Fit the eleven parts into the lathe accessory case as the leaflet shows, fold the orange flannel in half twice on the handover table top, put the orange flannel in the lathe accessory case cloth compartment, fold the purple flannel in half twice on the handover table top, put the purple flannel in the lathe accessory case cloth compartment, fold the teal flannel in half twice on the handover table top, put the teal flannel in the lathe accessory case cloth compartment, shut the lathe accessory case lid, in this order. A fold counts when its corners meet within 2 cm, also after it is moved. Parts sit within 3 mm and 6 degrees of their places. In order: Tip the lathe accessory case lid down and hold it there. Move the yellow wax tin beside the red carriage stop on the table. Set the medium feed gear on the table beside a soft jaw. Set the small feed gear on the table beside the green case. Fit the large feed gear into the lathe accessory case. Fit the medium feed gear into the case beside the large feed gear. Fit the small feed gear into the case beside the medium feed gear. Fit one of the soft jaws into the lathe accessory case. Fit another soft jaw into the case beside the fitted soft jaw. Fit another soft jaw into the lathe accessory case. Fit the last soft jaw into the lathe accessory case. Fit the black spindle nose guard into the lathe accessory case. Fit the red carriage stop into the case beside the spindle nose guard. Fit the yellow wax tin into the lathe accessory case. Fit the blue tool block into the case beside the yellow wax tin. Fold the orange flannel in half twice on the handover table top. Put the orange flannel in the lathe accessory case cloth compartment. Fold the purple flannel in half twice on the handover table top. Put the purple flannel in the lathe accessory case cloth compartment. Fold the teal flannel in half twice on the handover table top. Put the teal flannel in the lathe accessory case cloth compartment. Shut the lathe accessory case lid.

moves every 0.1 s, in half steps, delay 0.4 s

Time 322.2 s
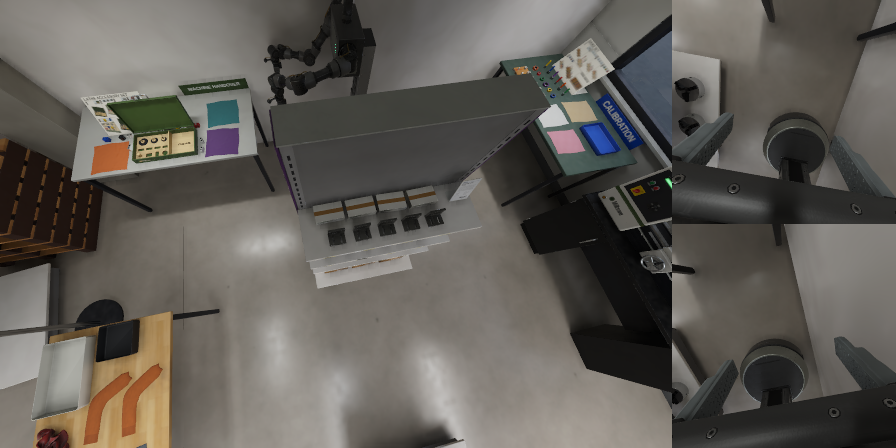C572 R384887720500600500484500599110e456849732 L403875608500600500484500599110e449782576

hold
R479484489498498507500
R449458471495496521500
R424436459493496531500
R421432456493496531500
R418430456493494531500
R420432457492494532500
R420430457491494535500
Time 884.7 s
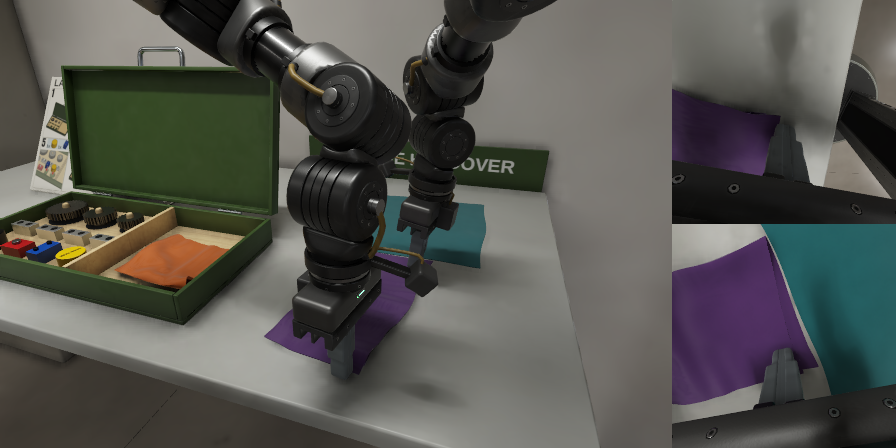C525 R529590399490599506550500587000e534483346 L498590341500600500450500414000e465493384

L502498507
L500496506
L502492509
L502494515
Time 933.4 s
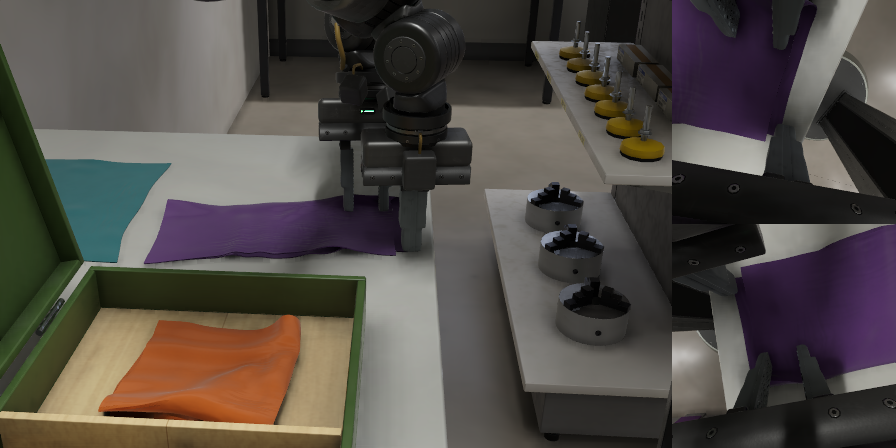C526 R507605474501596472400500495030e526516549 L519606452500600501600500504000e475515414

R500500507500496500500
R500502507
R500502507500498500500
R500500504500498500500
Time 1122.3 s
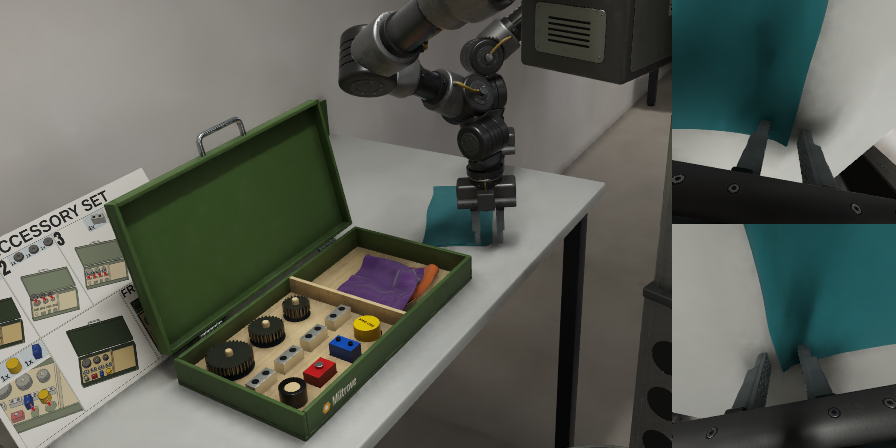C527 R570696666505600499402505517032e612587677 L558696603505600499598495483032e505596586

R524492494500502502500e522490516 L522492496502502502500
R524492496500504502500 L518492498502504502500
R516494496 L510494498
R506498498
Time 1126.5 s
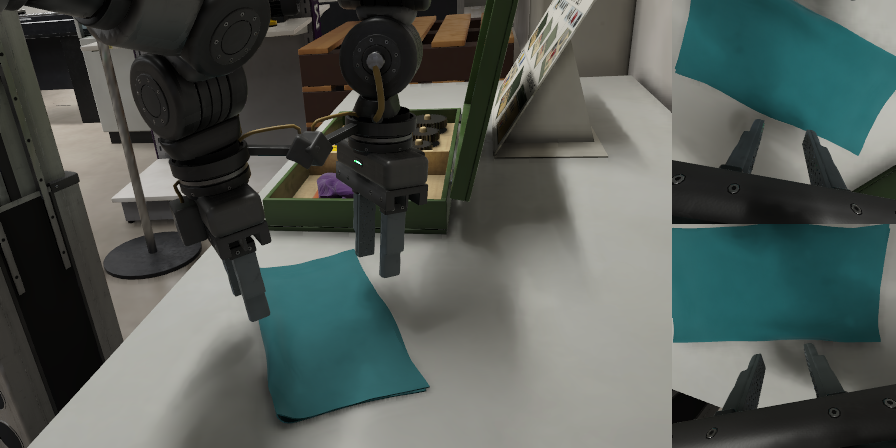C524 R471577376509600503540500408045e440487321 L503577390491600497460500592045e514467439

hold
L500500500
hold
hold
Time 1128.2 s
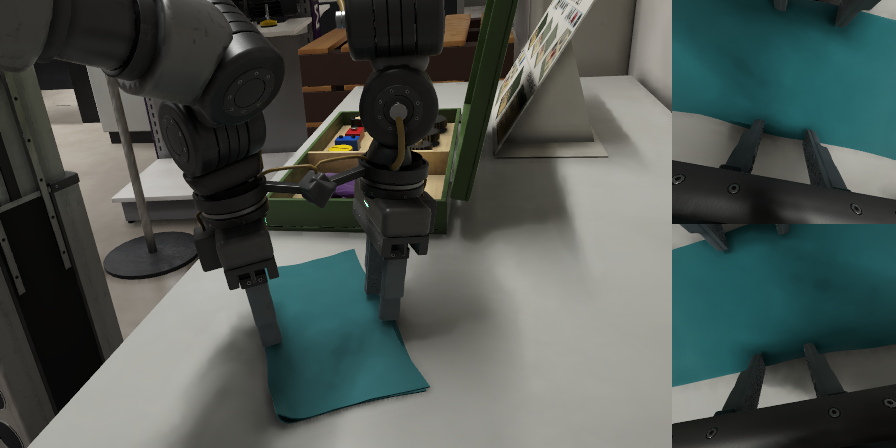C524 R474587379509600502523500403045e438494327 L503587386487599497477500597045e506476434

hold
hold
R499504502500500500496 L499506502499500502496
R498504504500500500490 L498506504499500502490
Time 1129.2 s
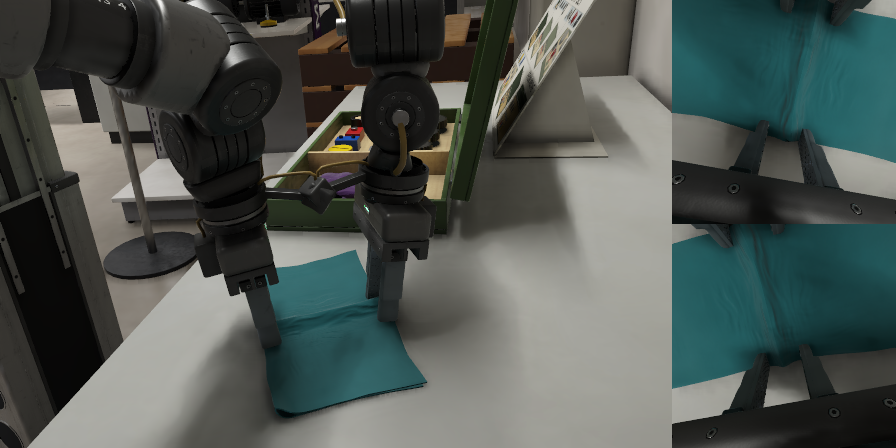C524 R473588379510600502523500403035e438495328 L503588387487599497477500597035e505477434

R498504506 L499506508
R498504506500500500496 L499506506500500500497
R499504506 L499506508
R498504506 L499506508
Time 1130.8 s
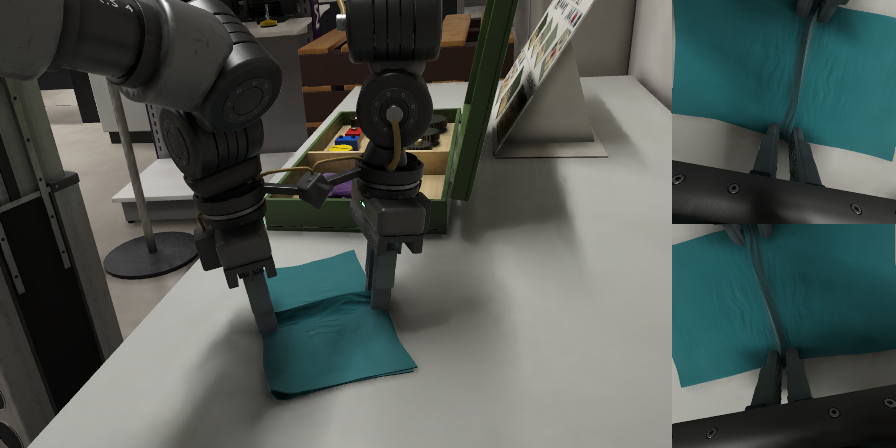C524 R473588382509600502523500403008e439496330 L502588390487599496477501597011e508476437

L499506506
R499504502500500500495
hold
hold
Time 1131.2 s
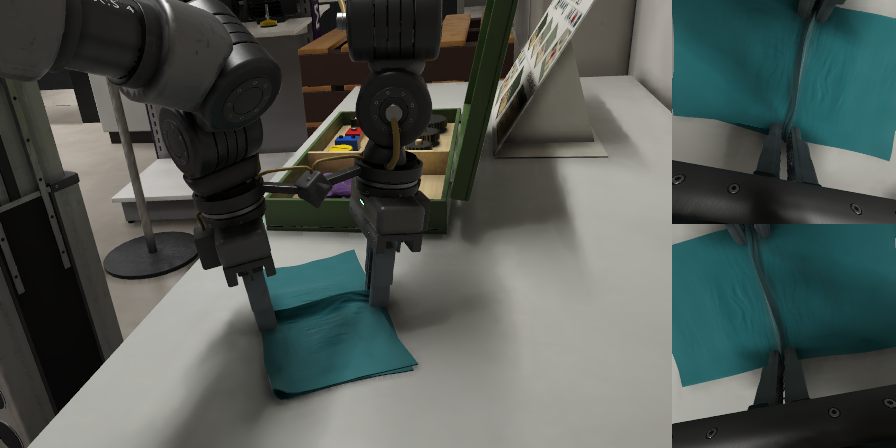C524 R472588383510599502523500403007e439496331 L502588390486599496477500597008e509476438

hold
hold
hold
hold
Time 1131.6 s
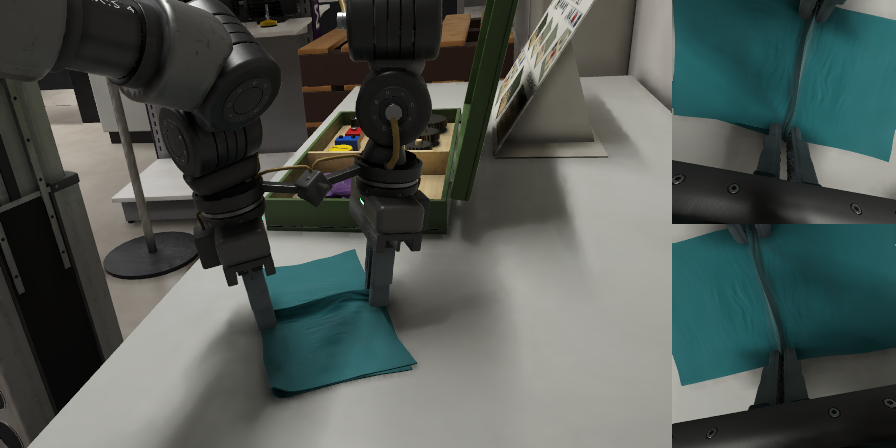C524 R472588384510599502524500403004e439496331 L502588391486599496477500597008e509476438

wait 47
R500498500 L501500503
R500490500e508492497 L501492503
R502484501 L499488502
R502480501 L499484502
R500478500 L500480500
R501476498 L500476500500498500490
R503468499 L503468499498498499500
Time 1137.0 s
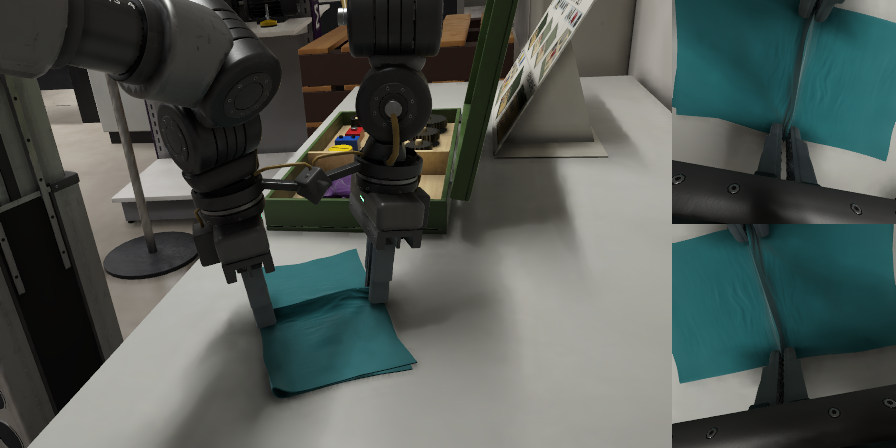C524 R472587383510599502524500403004e439496331 L502586391486599497477500597007e509475438

R503462497 L505460498
R503454497497498501500 L505454498498500499500
R506452496e528460495 L505450498498498499500
R506450496497498501500e537446494 L505450498
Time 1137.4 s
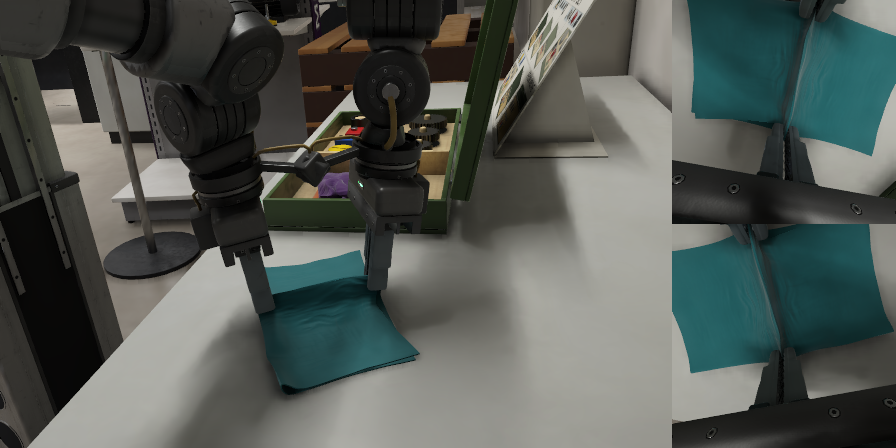C524 R472582383510599502524500403004e440494329 L502582391486599497476500597004e512473439

R506450496498498499500e537440494 L506448496498498499500
R504450495498498499500e535442495 L505450498498498499500
R504450495498498499500e534440497 L505450498497498501500
R505452493497496501500e531438498 L505452498497496501500
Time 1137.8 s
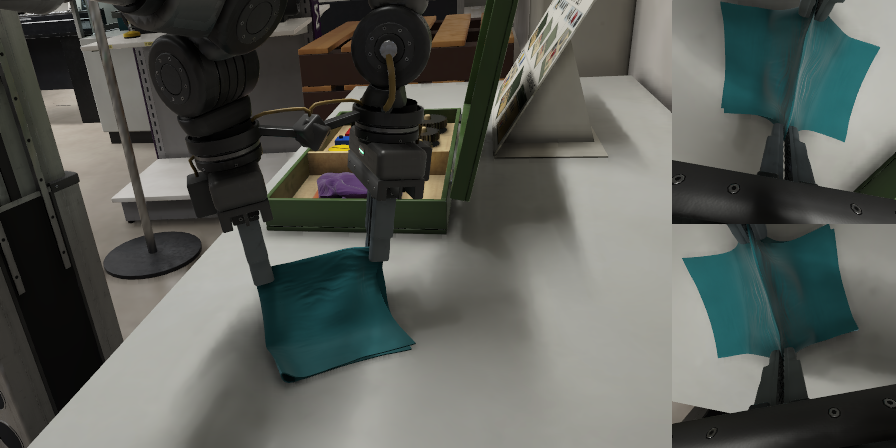C524 R474573383510599501524499403004e444489328 L503572390487599495476501597004e516466442

R510454491497494501500e529434497 L508454497498494499500
R516458487497490501500e526434496 L512458497498490499500
R519462480498484499500e515444489 L515464496498484499500
R523466477498480499500 L517468496498480499500
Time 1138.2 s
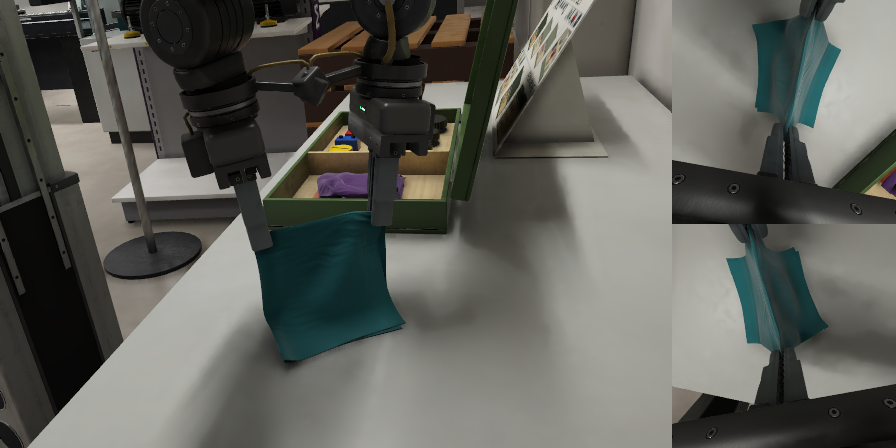C524 R475562382511599500526497403004e451476327 L504562390487599494474503597004e519459444

R526472474498478499500 L517472496498478499500
R526482474498476499500 L516480498498476499500
R525488476496476498500 L514488497496476498500e507492514
R525494476496476498500 L513496499496474498500
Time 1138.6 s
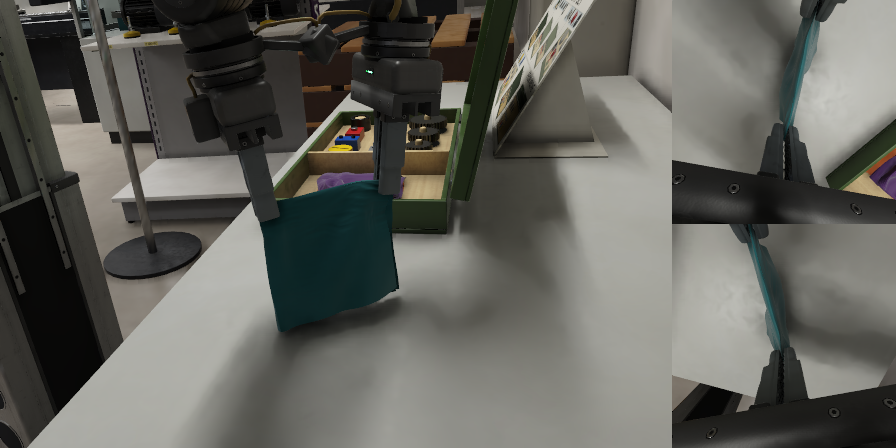C524 R478554379511599499534496406004e456464326 L507554389488599491466504594004e522453447

R525498478498476499500 L513498499498474499500
R525498476499474497500 L511500500498474499500
R527498477499474497500 L512498498499476497500
R525498476496474498500 L510498498499476497500
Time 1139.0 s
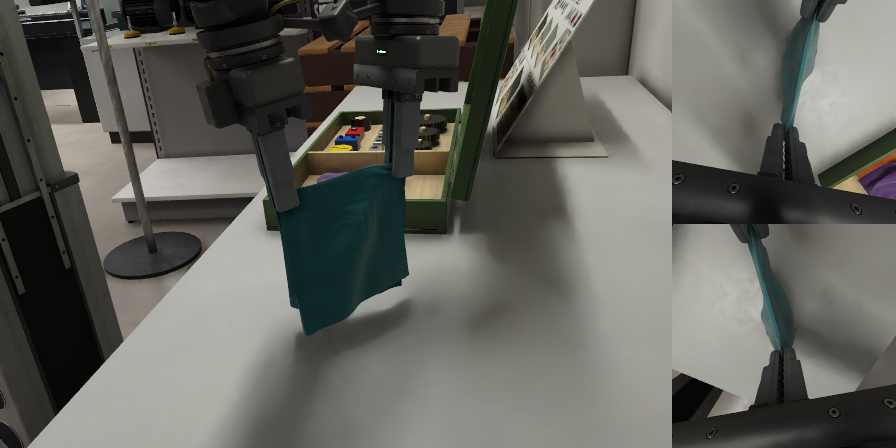C524 R483550374511599499549494413004e456458322 L510550388491599488451506587004e524451450

R527498479496476498500 L508498497498474499500
R528498480499476497500 L509498499496474498500
R528498480499474497500 L509498499497474497500
R529498478499474497500 L508498497499474497500
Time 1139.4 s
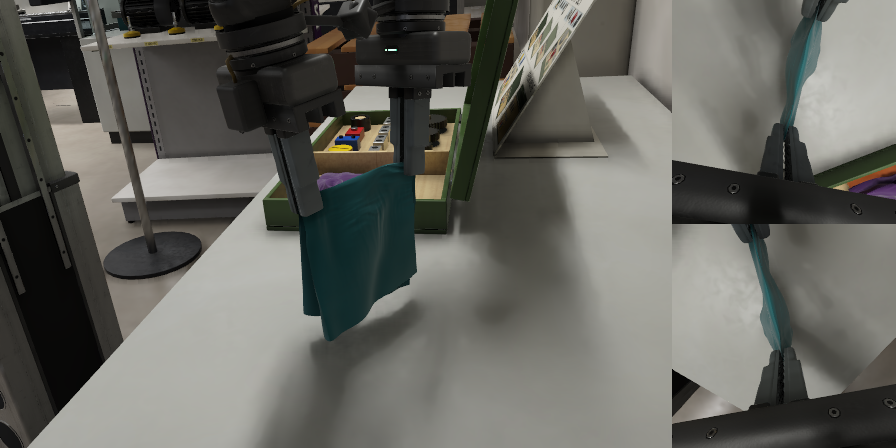C524 R489550369512599501564492424004e455456320 L513550388494599485436508577004e524452452

R526498481499476497500 L507500494499476497500
R516498487499486497500 L504500495498486499500
R506500496498494499500
L501498503500498500500
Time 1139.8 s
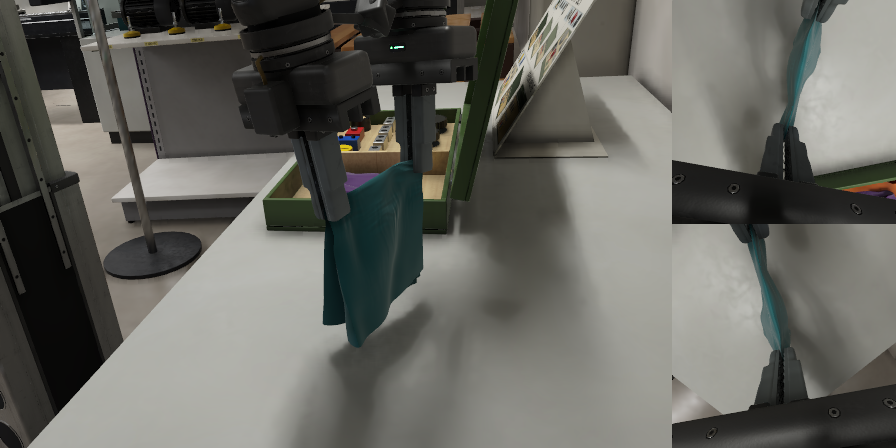C524 R495550365514599501577490437004e454454319 L515549388499599483423510563004e525453453

hold
hold
hold
hold
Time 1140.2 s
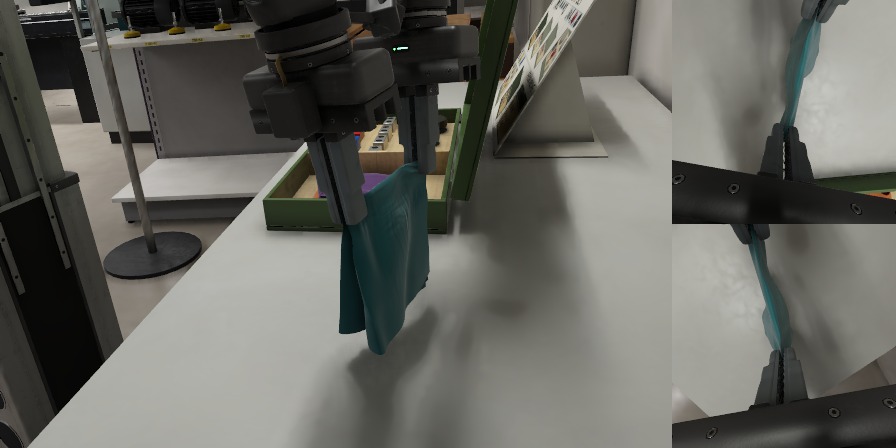C524 R498550362515599502582489443004e454453318 L515550387501598482418511557004e525454454

hold
L500500500
hold
hold
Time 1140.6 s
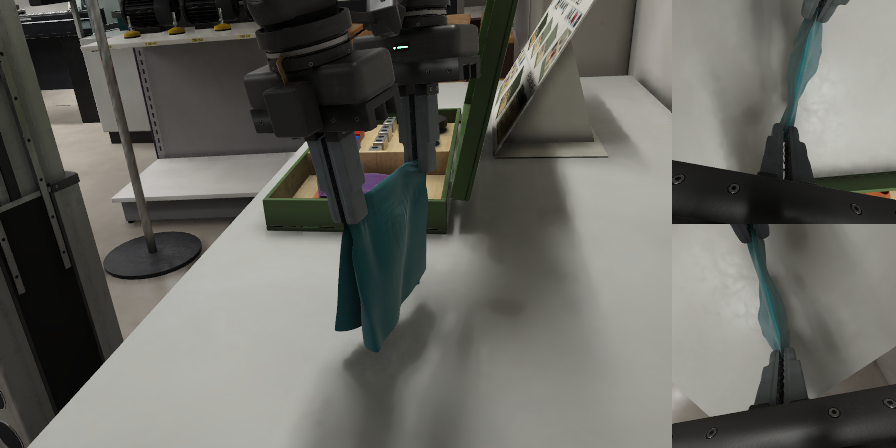C524 R498550362514599502582489444004e454453318 L515549387501598483418511556004e525454454

hold
hold
hold
hold
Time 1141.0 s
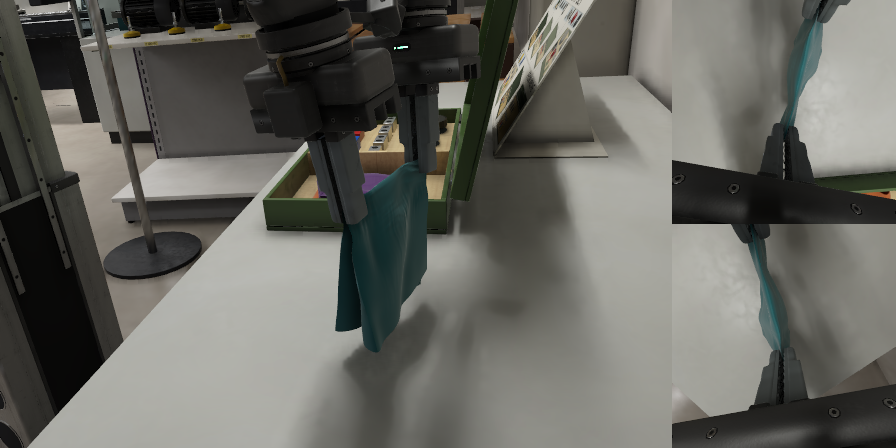C524 R498550362514599502582489444004e454453318 L515549387501598483418511556004e525454454

R494508504 L494510504
R488518508 L491518507
R485524509 L487524510
R487522510 L485522511
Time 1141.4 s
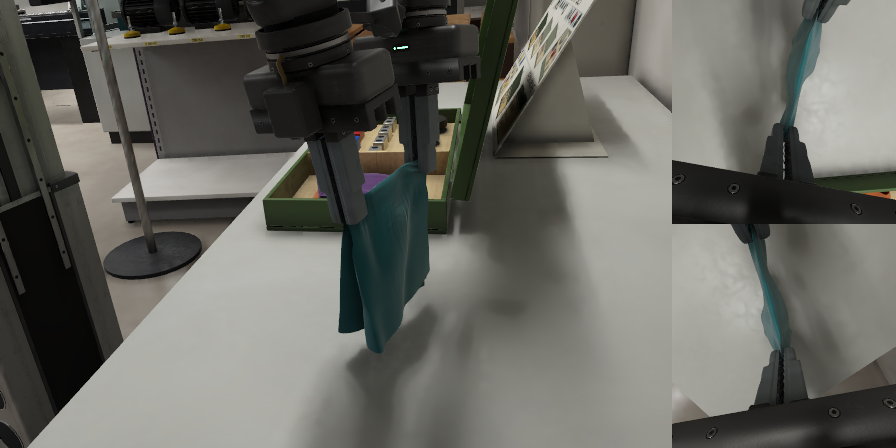C524 R498550362514599502582489443004e454453318 L515549387501598483418511556004e525454453

R485518511 L482520512
R478516515 L481514514
R478514515 L478514515498500499500e501506507
R476512516499500497500 L478512517
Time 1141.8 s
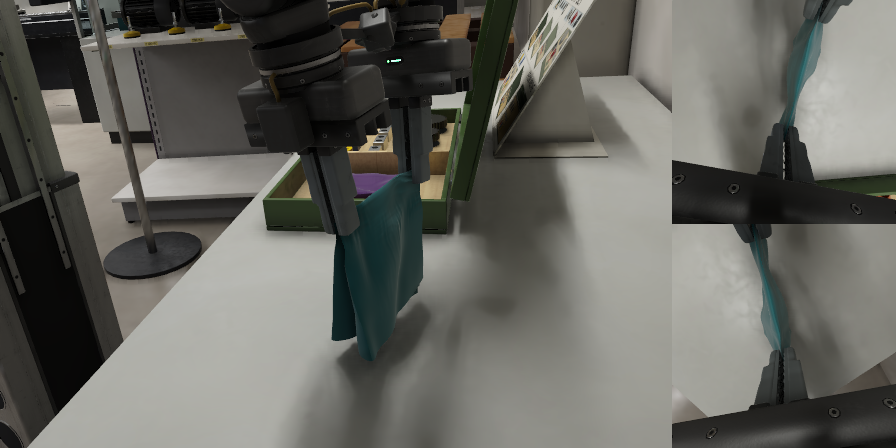C524 R496553364514599502582489443004e454455319 L513553389501598483418510556004e524457454

R476512516 L476512516499500497500
R476514516 L476512516
R476516516498498499500 L476516516499500497500
R478514517 L478516517
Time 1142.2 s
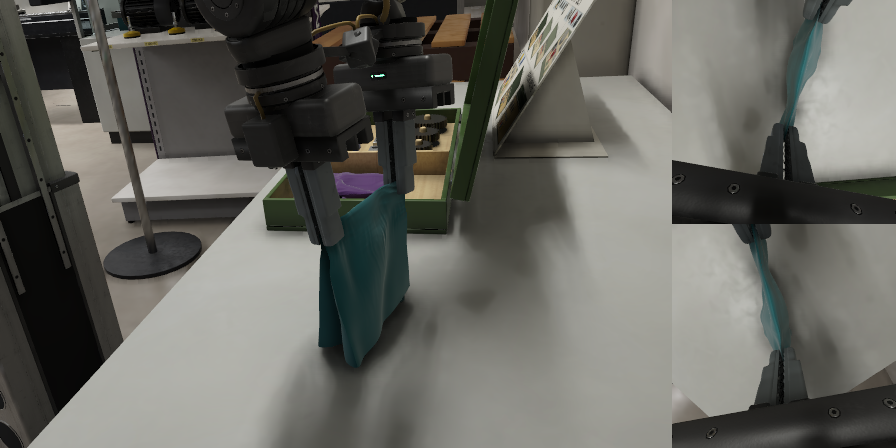C524 R492556367515599502582489443004e454459319 L509556391501598482418511556004e524459455

R478516517497500497500 L477516518499500497500
R476518516 L475518518497500497500
R475518518497500497500 L476518516
R476518516 L476520516497500497500
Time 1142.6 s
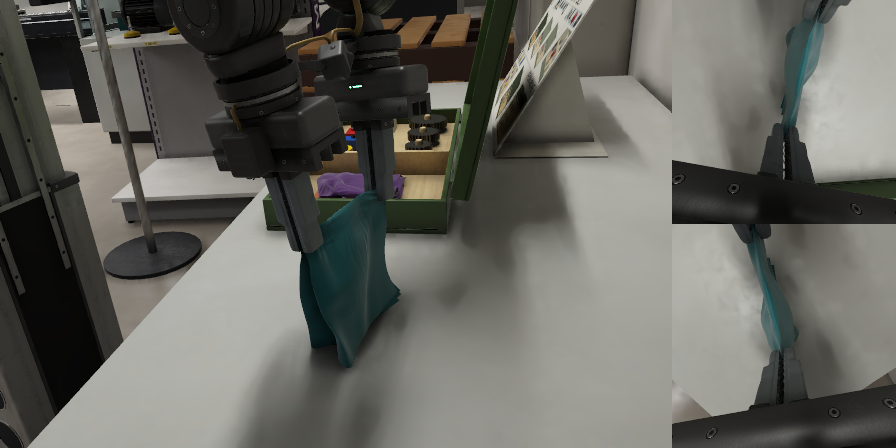C524 R487559370516599501582487444004e453462320 L505559395503598481418513556004e524461457

R478522517497500497500 L478522517
R478524515 L478524515497498497500
R480526515497500497500 L481526514497498497500
R481526514498500495500 L481526514497500497500
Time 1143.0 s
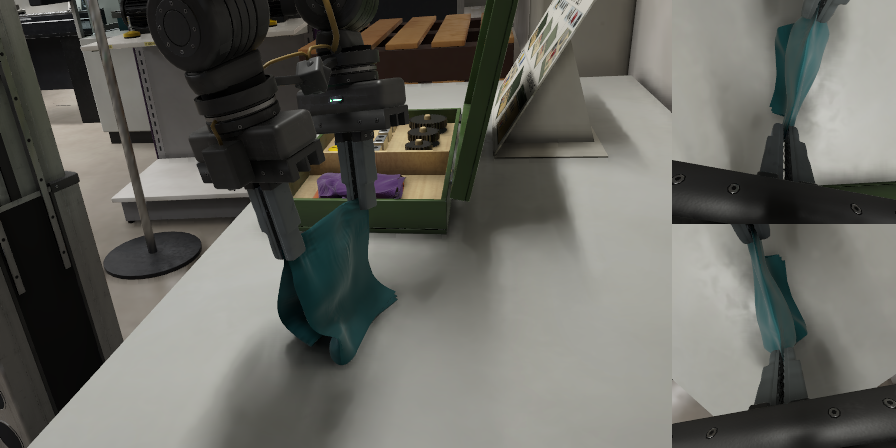C524 R482563373518598499581484444004e453465321 L500563398504598480419515556004e524465459

R482528512498500495500 L481526514497500497500
R479528513497498497500 L479528513498500495500e492522503
R481526514497498497500 L481528514498500495500e492520503
R479526513496500494500 L481528514495500496500
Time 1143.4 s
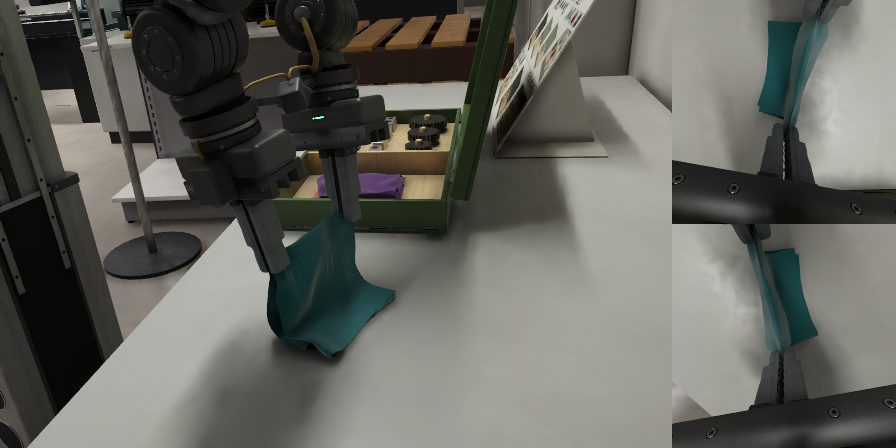C524 R478568376520598498581482444004e452470324 L496568401507597478419518556004e523470461

R482526512 L481526514495500496500
R481528514497500497500 L480528515497500497500
R481528514497500497500 L481526514498500495500
R478528515497500497500 L481526514498500495500
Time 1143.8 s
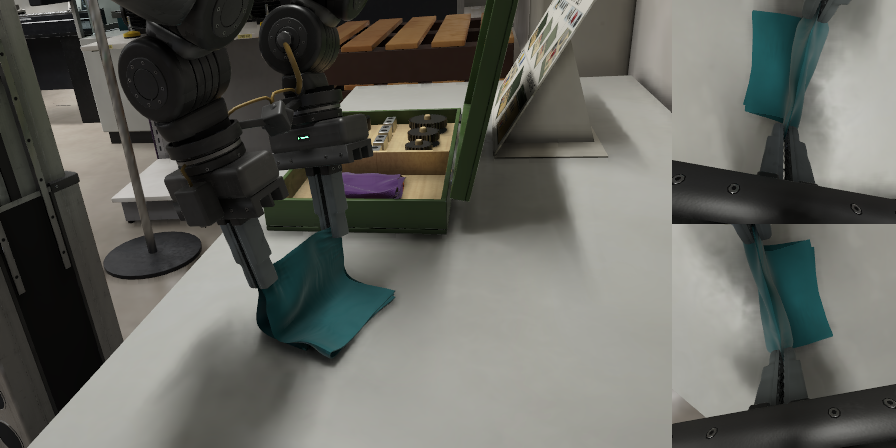C524 R474574379523597496581479445004e451476326 L492574404510597477420521556004e521475462

R482524512497500497500e497520518 L482524512497500497500
R482522512497498497500e497518516 L482524512497500497500
R487518510e495516511 L487520510
R488516508499500497500e496514509 L487516510
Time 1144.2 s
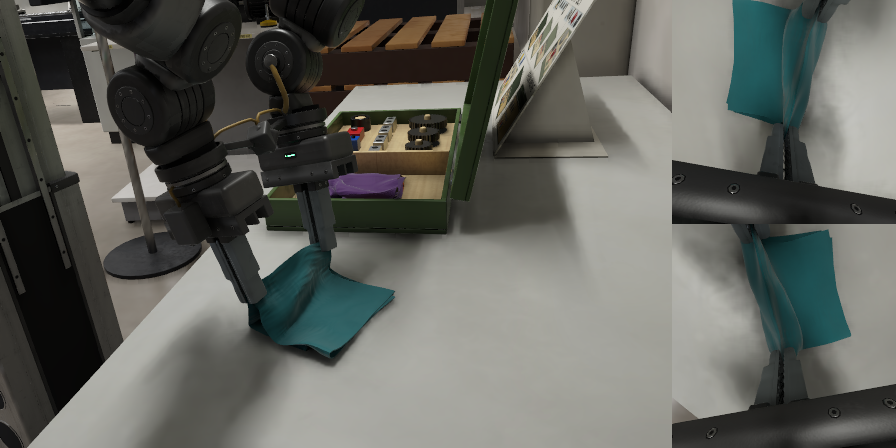C524 R470579382526596494580475445004e449482329 L488579407513596475420525555004e519480464

R491512505 L491510507
R491508505 L491508505
R494504504
hold
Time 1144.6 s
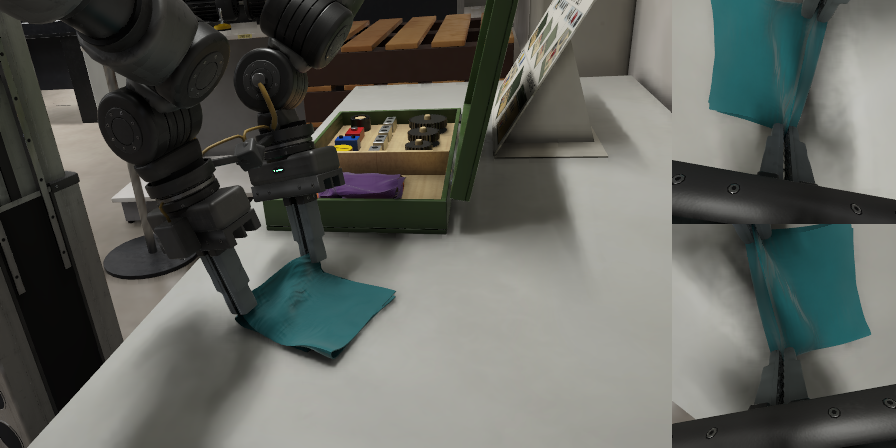C524 R467584384528596492579473446004e448486333 L485584409514595473421527555004e517485466

L499502502
hold
hold
hold
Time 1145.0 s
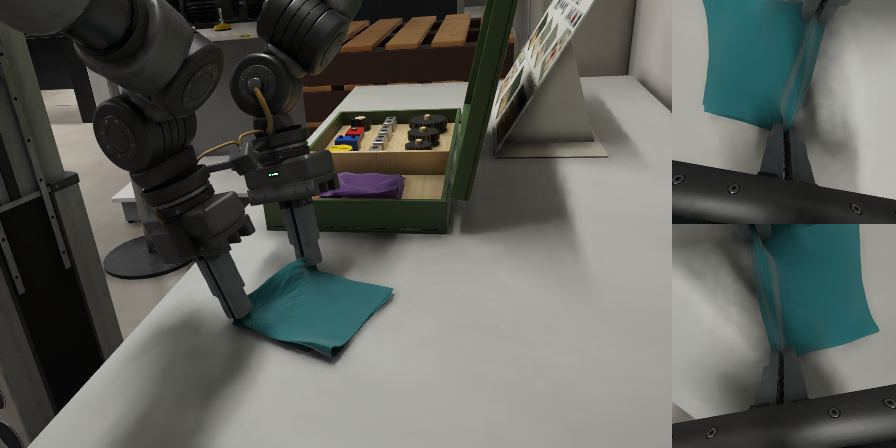C524 R465585385528596492579472445004e448487334 L483585410515595473421528555004e516486466

R497500503 L497502503
R493500506 L492502508
R492500509 L490502509
R492498509 L489500511
R490498509 L490500509
R490500509 L492502509
R490500509 L490500509
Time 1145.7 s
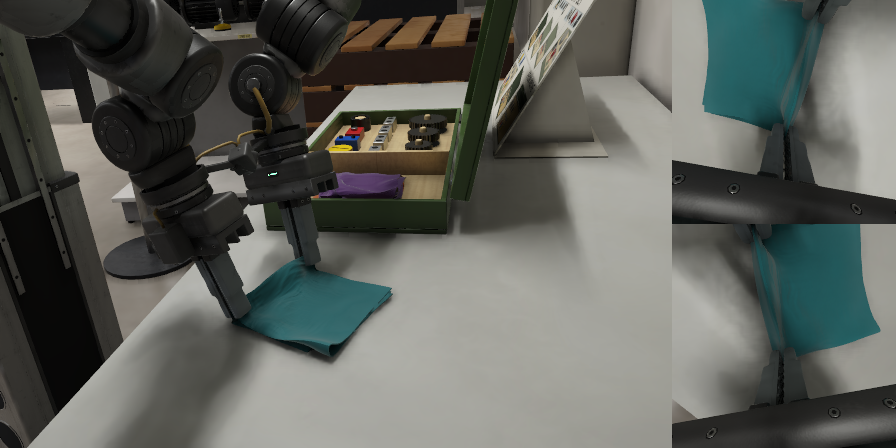C524 R465585385528596492579472445004e448488334 L483585410515595473421528555004e516486467

R492500508 L490500509e500500500
Le499498497
hold
hold
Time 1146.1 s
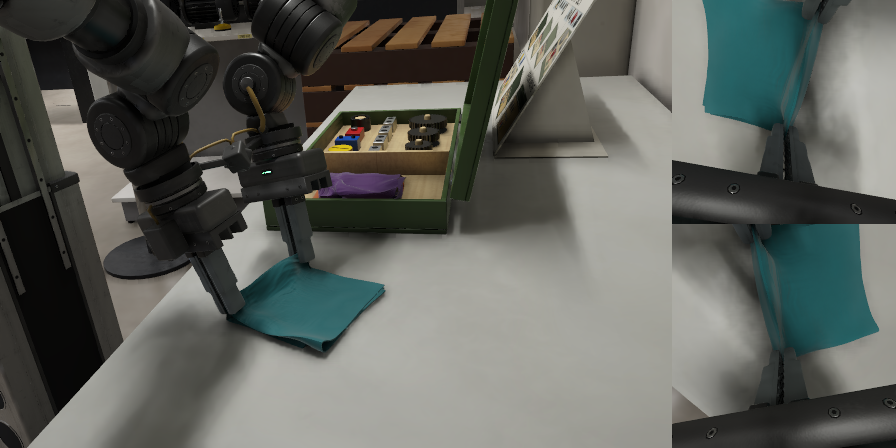C524 R463585387528596492579472445004e448489335 L481585412515595473421528555004e516487468

R498500499
hold
hold
R497500501502500501510 L497502503500500500510
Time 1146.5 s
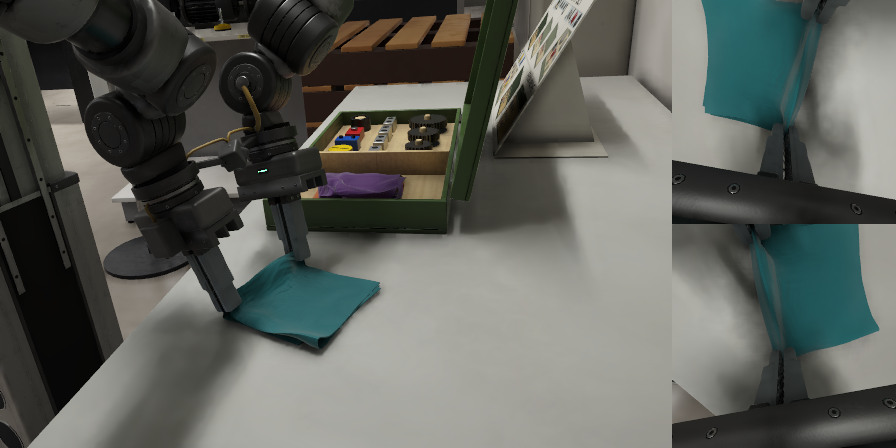C524 R462585388528596492579472446004e447489336 L479585413515595473421528555004e515487468

R496500505501500503513 L496502505501500503512
R494500504501500503500 L494502504503500503500
R493500506503500503508 L495500502503500503506
R494502504504500506500 L494500504503500503500
R494502504504500506506 L494500504503498503506
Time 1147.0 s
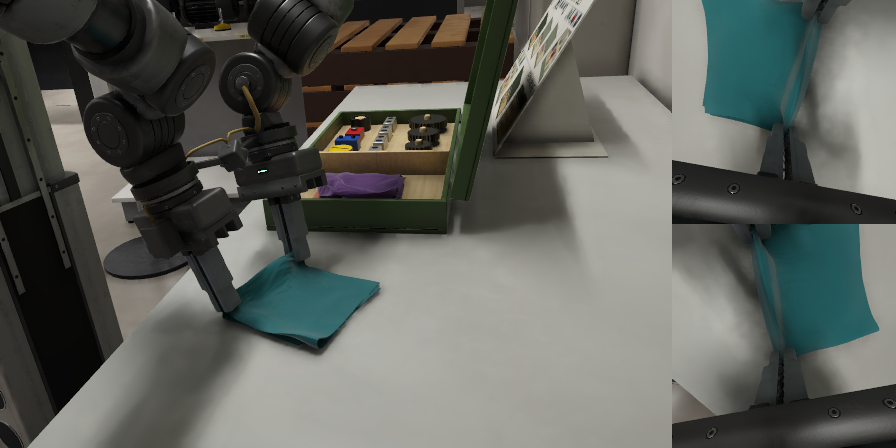C524 R461585388528596493579473445004e447490336 L479585413514595473421527555009e515487468

R494500504503500503500 L494500504502498505500
R494500504503500503500 L494500504502500505500
L497500503
R499500502 L497500501502500501500
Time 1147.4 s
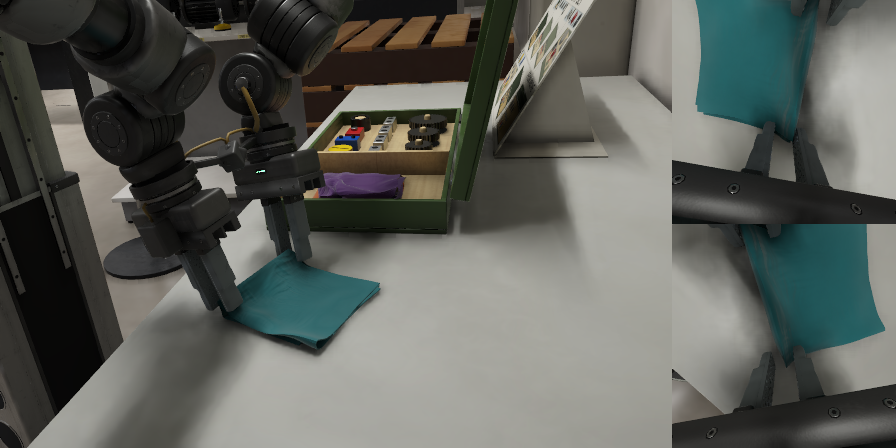C524 R460585389525597494580476445023e447490336 L478585414512596475420524556022e515487468

hold
hold
L501490498504500502500
L503480499506500502500
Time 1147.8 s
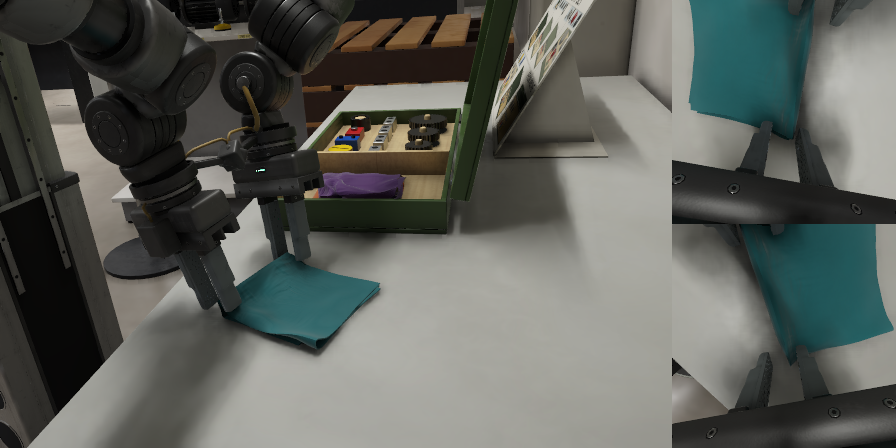C524 R459586390523597496580479444029e447490335 L477585415509597476420521555028e515487468

L505476498507500503500
L507480499509498504500
L515486496511498505500
L521494492512498503500
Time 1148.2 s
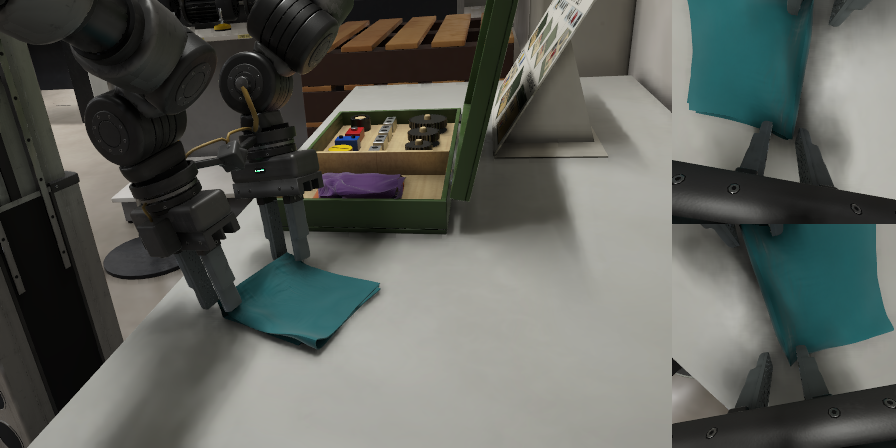C524 R459586390523597496580479444029e447490335 L477585415509597478419520556028e515487467

L524500489512496503500
L527500488511496505497
L530500487511496505500e503482473
L528502486511496505500
